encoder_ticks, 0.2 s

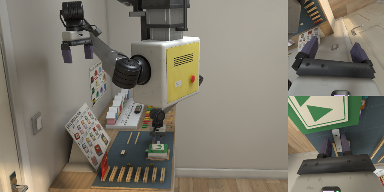R joints 35 56 -95 113 36 -61 131, 269 -272 45, 0 0 -100, 84 54 0, 29. L joints 113 -12 46 137 36 101 40, 140 391 671, -3 -1 -100, -1 100 -1, 94. Torso joints 653. Base. Camera -829 1178 855, 61 -74 -27, -78 -63 -3
2449,2686,970,3336,2463,1352,3536,29,3333,1908,2567,3609,2458,3194,2505,94,653,0,0,2048

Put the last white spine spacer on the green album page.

2441,2674,970,3313,2459,1363,3533,29,3333,1908,2567,3609,2458,3194,2505,94,653,0,0,2048
